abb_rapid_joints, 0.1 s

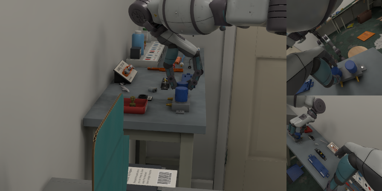R joints 112 69 -45 134 -105 98 -123, 594 -279 200, 0 0 -100, 100 0 0, 119, tips 21 -14 152, 30 130 154, 6 130 155. L joints 136 17 -102 69 129 -112 -133, 752 29 65, -1 -1 -100, 99 -14 -1, 27, tips 26 -34 153, 34 -83 154, 8 -78 153. Torso joints 283. Base. Camera 1140 1418 418, -18 -95 -27, -98 18 3
T_ROB_R: MoveAbsJ [111.9,68.6,-44.9,133.6,-104.7,98.5,-123.1], vmax, fine, tool0;
T_ROB_R: g_MoveTo 119.0;
T_ROB_R: Set_thumb [21.3,-13.6,151.9];
T_ROB_R: Set_index [30.0,129.6,153.6];
T_ROB_R: Set_middle [5.7,130.3,154.5];
T_ROB_L: MoveAbsJ [136.1,16.7,-101.6,69.2,129.1,-111.8,-132.6], vmax, fine, tool0;
T_ROB_L: g_MoveTo 26.5;
T_ROB_L: Set_thumb [26.4,-33.7,153.0];
T_ROB_L: Set_index [33.7,-83.4,154.3];
T_ROB_L: Set_middle [7.8,-78.0,153.2];
Set_torso [283.1];
Set_base [0.0,0.0,0.0];

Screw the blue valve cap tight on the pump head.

T_ROB_R: MoveAbsJ [112.0,68.5,-44.9,133.6,-104.8,98.6,-123.0], vmax, fine, tool0;
T_ROB_R: Set_thumb [21.2,-13.5,151.9];
T_ROB_R: Set_index [30.0,129.5,153.6];
T_ROB_L: MoveAbsJ [136.4,16.8,-101.9,69.6,128.5,-112.2,-133.0], vmax, fine, tool0;
T_ROB_L: g_MoveTo 27.6;
T_ROB_L: Set_thumb [26.2,-33.2,152.9];
T_ROB_L: Set_index [33.6,-84.3,154.2];
T_ROB_L: Set_middle [8.1,-79.0,153.2];
